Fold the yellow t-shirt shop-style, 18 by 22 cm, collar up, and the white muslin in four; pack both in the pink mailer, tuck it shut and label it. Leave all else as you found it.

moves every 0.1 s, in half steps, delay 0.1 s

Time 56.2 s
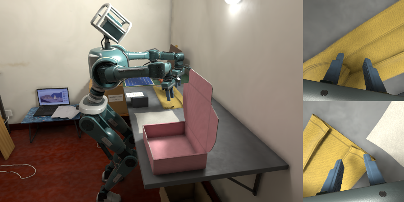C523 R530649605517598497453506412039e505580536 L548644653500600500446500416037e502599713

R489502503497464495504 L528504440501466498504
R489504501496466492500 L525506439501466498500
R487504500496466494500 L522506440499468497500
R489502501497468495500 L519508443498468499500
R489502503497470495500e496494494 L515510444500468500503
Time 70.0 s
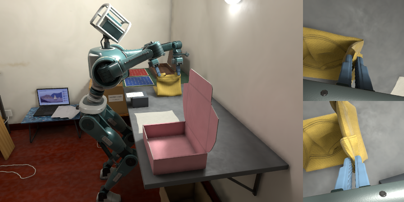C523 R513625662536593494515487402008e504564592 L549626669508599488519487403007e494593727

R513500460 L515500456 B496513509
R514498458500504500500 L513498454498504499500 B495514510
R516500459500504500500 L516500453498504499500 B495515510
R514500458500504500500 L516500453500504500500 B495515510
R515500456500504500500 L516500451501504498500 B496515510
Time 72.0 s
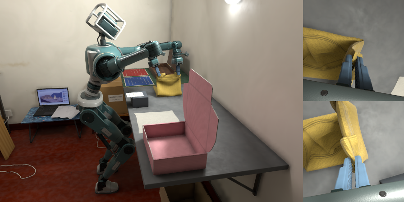C523 R513625663536593494516488402008e502564592 L549626670509599488519486403007e486588721

hold
L500500500
hold
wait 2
R495504528498500499500 L495504528498500499500
R491510554496502499500 L491510554
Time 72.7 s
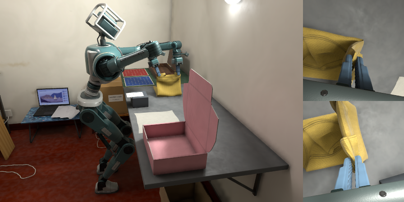C523 R513625662536593494516488402008e501564592 L549626670509599488519486403007e486588721

R487514563496502499500 L489514566496502499500
R489518559497500497500 L489518559496502499500
R491522554499500497500 L491522554496500499500
R491526552499502497500 L491526552496500499500
R492530550 L492528548
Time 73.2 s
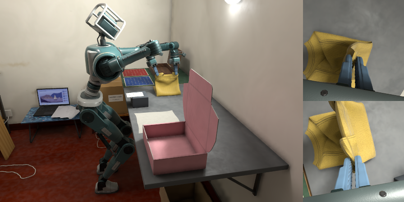C523 R510630678537592491514484402008e502565610 L546630685510598485519483403007e483594738

R491532546496500499500 L491532546499500497500
R493532540497500497500 L492534542497500497500e479514546
R494534538499500497500 L494534538e479518537
R493536534498502499500 L494534532498500499500e482520530
R494536530498502499500 L494538530496500499500
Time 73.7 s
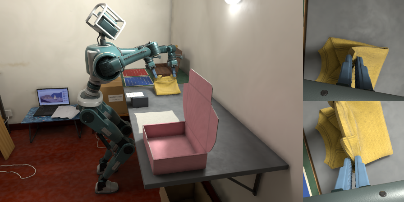C523 R508638690539591488513482403008e500571625 L543639697512598483518480404007e477599750

R496534526499500497500 L496536526
R495536522499500497500 L497536522498500499500
R496534518 L498534518499502497500
R497534516498500499500 L497534516499502497500
R497532514 L497532514498500499500
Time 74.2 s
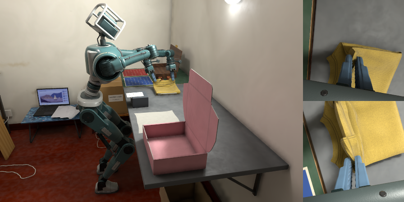C523 R507648697540591486512480403008e498577634 L542649704514597480517478404007e473605756

R498528512499500497500 L499530510498500499500
R499526508 L499526508498500499500
R498524506 L497522508498500499500
R499514502 L499514504
hold
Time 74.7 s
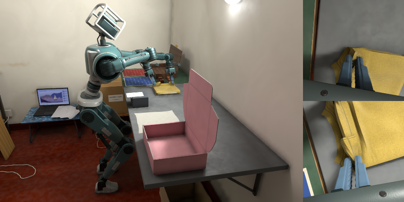C523 R506656700541590484511478403008e497582639 L542657707515597479517476404007e470609758

R500500500
hold
hold
R500500500498502499500
R500500500498502499512 L500500500500500500513
R502498501 L496498499
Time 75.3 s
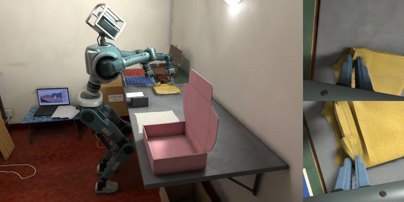C523 R506657700541590484510477403008e496582639 L541658707515597478517476404007e470610758

R504496501500500500525 L496494501500500500525
R503490503 L497490503
R501482504 L499482504
R498474506 L499474504
R499470504502498501500 L499470502
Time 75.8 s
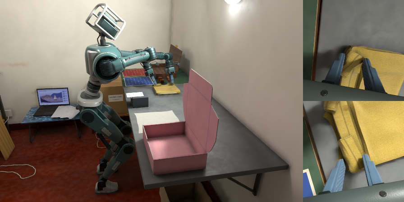C523 R507654700541590483510477403034e496581640 L541655707515597478517476404034e470609759

R501472498504498501500 L500472500504500501500
R501472490506498502492 L503472492506500500492
R504470482506498502500 L504470482508498501500
R504470474508498503488 L505470472508498501492
R506476462510496501500 L506476462509498503500e527472465
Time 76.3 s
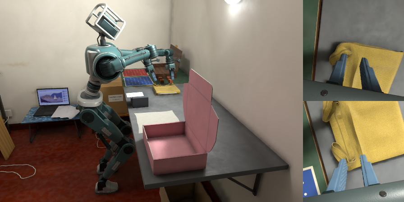C523 R507646698540591488513482402022e498576635 L541646705514598483518481403022e472605757

R511488455510496501496 L509488454511500504496
R511506453509496503500 L509504453512500502500
R508524458509496503496 L509524459510498501496
R504538470509496503500 L506538470510498501500
R503544484509496503500 L503546484510500501500
